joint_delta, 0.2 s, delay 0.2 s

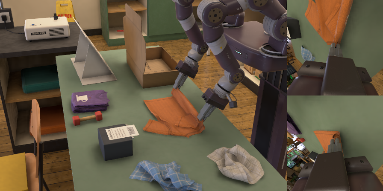R joints -8 42 56 111 -1 -62 99, 334 -148 62, 53 9 -84, -85 3 -53, 3. L joints -9 47 50 115 2 -64 -82, 336 152 62, 53 -6 -84, -84 -2 -53, 3. Torso joints 839. Base. Camera 894 1276 815, -23 -85 -47, -96 27 -1

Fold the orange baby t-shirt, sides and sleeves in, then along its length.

R488560517461503510510499 L496559517462494512506497 B500500500
